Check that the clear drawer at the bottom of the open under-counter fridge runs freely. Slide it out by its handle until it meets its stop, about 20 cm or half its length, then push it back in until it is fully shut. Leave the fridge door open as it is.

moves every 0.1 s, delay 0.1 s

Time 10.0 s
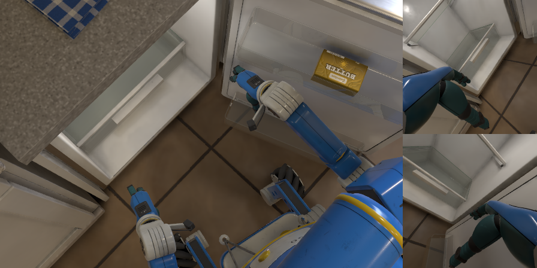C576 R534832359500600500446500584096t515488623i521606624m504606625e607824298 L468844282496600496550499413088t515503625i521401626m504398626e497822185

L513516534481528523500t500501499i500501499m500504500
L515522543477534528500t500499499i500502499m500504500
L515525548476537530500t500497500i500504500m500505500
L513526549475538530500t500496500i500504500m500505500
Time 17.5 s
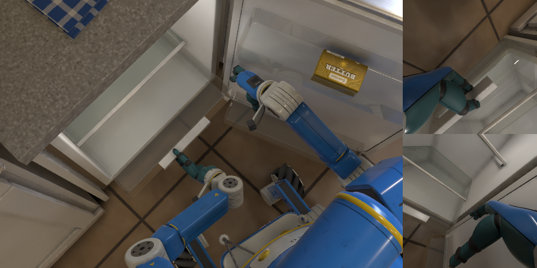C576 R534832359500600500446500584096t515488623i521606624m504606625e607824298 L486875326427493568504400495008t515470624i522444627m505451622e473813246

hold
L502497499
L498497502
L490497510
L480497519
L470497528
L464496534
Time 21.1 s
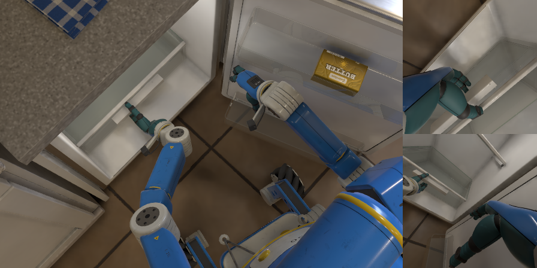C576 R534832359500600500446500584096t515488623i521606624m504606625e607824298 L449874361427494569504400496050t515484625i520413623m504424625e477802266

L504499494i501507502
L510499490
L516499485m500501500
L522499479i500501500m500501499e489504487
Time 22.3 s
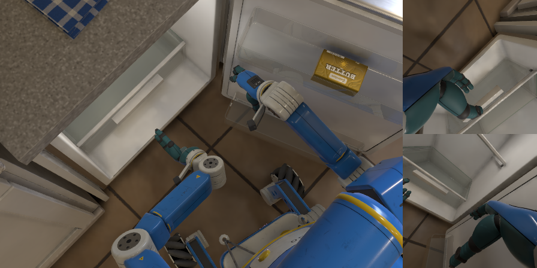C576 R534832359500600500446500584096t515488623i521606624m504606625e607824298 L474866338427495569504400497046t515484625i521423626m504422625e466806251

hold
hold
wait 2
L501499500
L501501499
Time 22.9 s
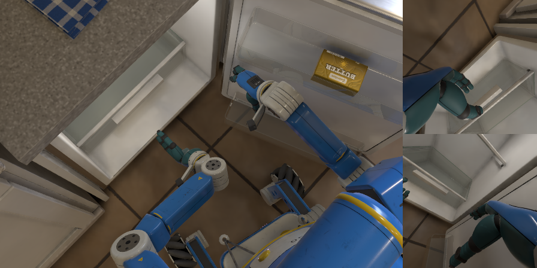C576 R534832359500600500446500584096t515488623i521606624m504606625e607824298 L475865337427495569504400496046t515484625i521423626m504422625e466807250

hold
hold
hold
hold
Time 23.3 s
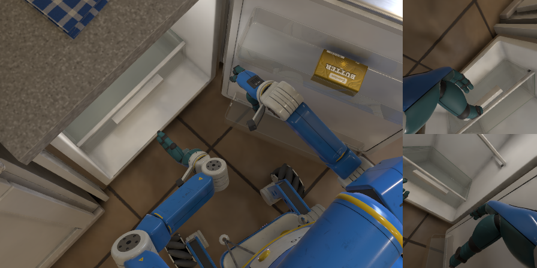C576 R534832359500600500446500584096t515488623i521606624m504606625e607824298 L475865336427495568504400496046t515484625i521423626m504422625e466807250

hold
hold
hold
L500499500
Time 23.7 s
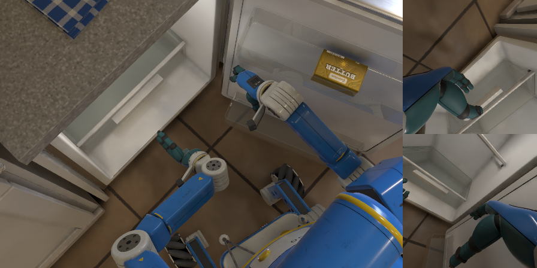C576 R534832359500600500446500584096t515488623i521606624m504606625e607824298 L475865336427495569504400496046t515484625i521423626m504422625e466807250

hold
hold
hold
hold
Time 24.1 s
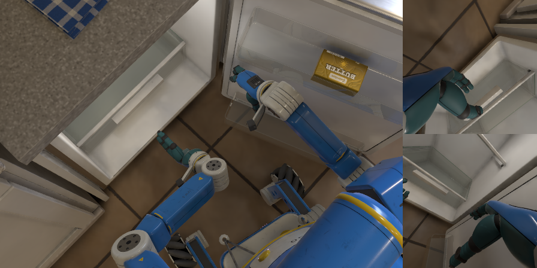C576 R534832359500600500446500584096t515488623i521606624m504606625e607824298 L475865336427495569504400496046t515484625i521423626m504422625e466807250

done
